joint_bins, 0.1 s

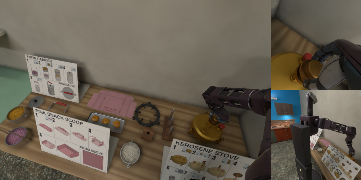R joints 73 56 -121 71 70 -74 150, 396 -475 178, 0 0 -100, -51 -86 0, 40, tips 12 13 105, 20 65 106, 5 65 106, -8 34 48, -18 35 44. Torso joints 924. Base. Camera 127 -10 818, 62 -5 -78, -8 -100 0

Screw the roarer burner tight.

130 137 123 145 100 140 114 134 129 128 129 128 127 129 128 128 128 128 128 131 128 128 128 128 128 128 128
